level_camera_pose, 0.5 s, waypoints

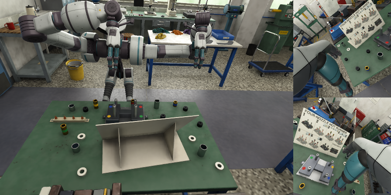R -143 369 833, 0 100 0, -1 0 -100, 119, tips 21 -14 152, 30 130 154, 6 130 155. L 328 397 974, 0 100 0, 1 0 100, 119, tips 21 14 152, 30 -130 154, 6 -130 154. Base. Camera 717, 4 58 81, 100 -6 0
R464592458500600500499500400119t500500500i500500500m500500500 L582599493500600500501500600119t500500500i500500500m500500500 B500500500

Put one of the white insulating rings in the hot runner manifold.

B507571532
